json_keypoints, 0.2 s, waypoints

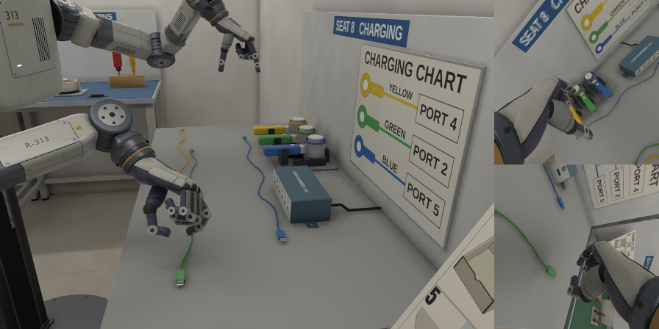R 535 -311 79, 13 -51 -85, 98 22 2, 13, tips 17 27 106, 18 67 108, 6 44 74, -10 40 66, -22 39 60. L 565 275 275, 0 -1 -100, -100 -1 0, 63, tips 15 7 124, 15 -99 125, 6 -44 74, -10 -40 66, -21 -39 60. Base. Camera 711 -848 435, -10 92 -38, 99 11 -1
{"right": {"points": [519.7, -250.1, 181.2, 518.9, -314.7, 78.7, 551.4, -307.6, 79.4], "thumb": [16.9, 26.7, 106.5], "index": [17.7, 66.6, 107.9], "middle": [6.1, 43.7, 74.3], "ring": [-9.7, 39.9, 66.4], "little": [-21.5, 39.1, 59.6]}, "left": {"points": [564.5, 276.0, 394.9, 523.0, 274.6, 274.9, 606.1, 275.6, 274.9], "thumb": [15.2, 6.7, 124.4], "index": [15.4, -99.1, 125.4], "middle": [6.2, -43.5, 74.0], "ring": [-9.7, -40.1, 66.2], "little": [-21.4, -39.2, 59.9]}, "base": [0.0, 0.0, 0.000]}

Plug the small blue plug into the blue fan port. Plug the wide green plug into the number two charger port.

{"right": {"points": [519.6, -249.9, 176.8, 518.8, -314.7, 74.4, 551.5, -307.5, 75.0], "index": [17.6, 66.7, 107.9], "middle": [6.1, 43.7, 75.0], "ring": [-9.8, 40.0, 66.6], "little": [-20.5, 39.1, 59.7]}, "left": {"points": [558.6, 313.5, 368.0, 526.3, 309.0, 247.6, 594.2, 312.4, 248.5], "thumb": [15.2, -4.0, 123.3], "index": [15.4, -87.7, 121.7], "middle": [6.2, -43.5, 73.9], "ring": [-9.7, -40.2, 66.0], "little": [-21.3, -39.1, 59.9]}, "base": [-0.1, -0.1, 0.000]}
